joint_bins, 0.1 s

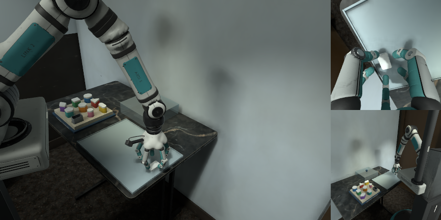R joints 3 38 117 0 25 -41, 517 -19 799, 0 0 -100, 79 61 0, 62, tips 0 -39 147, 37 -12 147, 23 32 146, -23 31 146, -37 -12 146. Torso joints 681. Base. Camera 255 -662 1455, 37 77 -51, 91 -41 4

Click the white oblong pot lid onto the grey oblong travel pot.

128 131 127 128 126 129 100 128 128 128 128 128 128 128 128 128 128 128 128 128 128 128 128 128 128 128
